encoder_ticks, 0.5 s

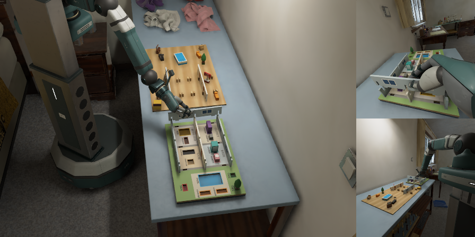R joints 101 73 73 -28 66, -52 -760 117, 43 -68 -60, -85 -53 0, 0, tips 14 39 124, 23 54 126, 6 55 125. Torso joints 758. Base. Camera -1037 -1244 1214, 61 33 -72, 48 -87 0
3199,2878,2883,1734,2795,0,14,39,124,23,54,126,6,55,125,758,0,0,2048

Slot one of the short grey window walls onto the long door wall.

3199,2927,2845,1723,2795,0,18,60,116,21,44,122,6,45,120,758,0,0,2048
